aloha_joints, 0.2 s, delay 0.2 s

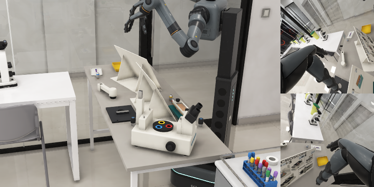R joints 97 38 -66 87 -113 87 -112, 566 69 491, 0 0 -100, 100 0 0, 96, tips 17 -13 122, 29 106 123, 6 107 125, -18 107 121. L joints -16 58 55 133 78 -100 13, 378 480 496, 0 0 -100, -100 0 0, 96, tips 17 13 122, 29 -106 123, 6 -107 125, -18 -107 121. Torso joints 844. Base. Camera -632 2565 1059, 39 -83 -39, -90 -43 2
[-0.279, 1.016, 0.952, 2.319, 1.361, -1.752, 0.225, 1.00, 0.017, 0.013, 0.122, 0.029, -0.106, 0.123, 0.006, -0.107, 0.125, -0.018, -0.107, 0.121, 1.688, 0.672, -1.156, 1.525, -1.967, 1.517, -1.946, 1.00, 0.017, -0.013, 0.122, 0.029, 0.106, 0.123, 0.006, 0.107, 0.125, -0.018, 0.107, 0.121, 0.844, 0.000, 0.000, 0.000]

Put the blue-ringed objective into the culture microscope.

[-0.279, 1.015, 0.954, 2.320, 1.361, -1.753, 0.224, 1.00, 0.017, 0.013, 0.122, 0.029, -0.106, 0.123, 0.006, -0.107, 0.125, -0.018, -0.107, 0.121, 1.689, 0.672, -1.156, 1.527, -1.967, 1.518, -1.945, 1.00, 0.017, -0.013, 0.122, 0.029, 0.106, 0.124, 0.006, 0.107, 0.125, -0.018, 0.107, 0.121, 0.844, 0.062, -0.007, -0.251]
